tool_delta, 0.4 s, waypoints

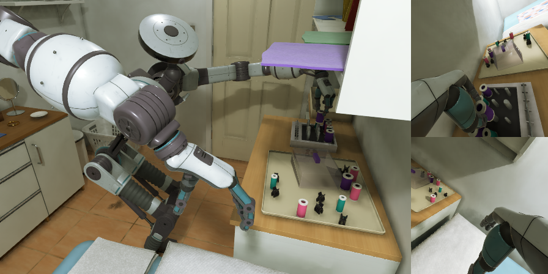R 12 411 455, 0 100 0, 98 0 -20, 119, tips 21 -14 152, 30 130 154, 6 130 155. L 608 543 1365, 0 100 0, -31 0 95, 19, tips 21 -31 153, 23 -83 155, 9 -56 78. Base. Camera 701, 0 45 89, 100 0 0

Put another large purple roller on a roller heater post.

R500500500 L501500519500499500484t501486497i502514497m500500500 B500500500
